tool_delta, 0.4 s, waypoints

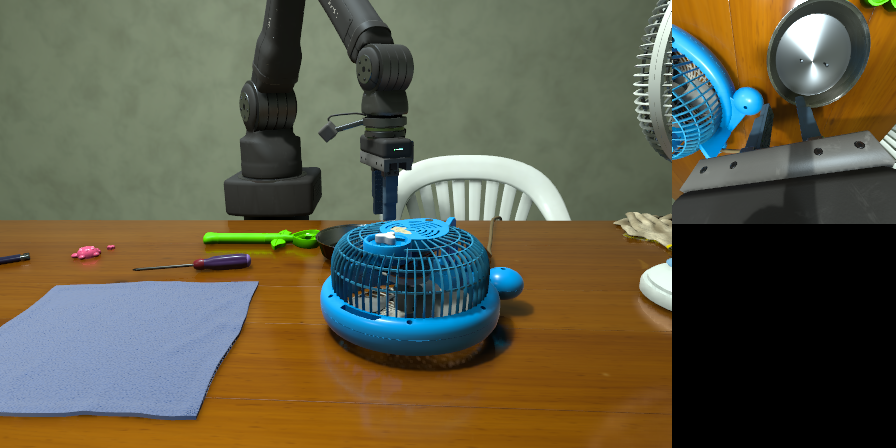R 76 196 773, 0 100 0, -28 0 96, 34. Camera 297, -1 27 96, 100 2 0

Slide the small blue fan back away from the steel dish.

R483450477499500603500
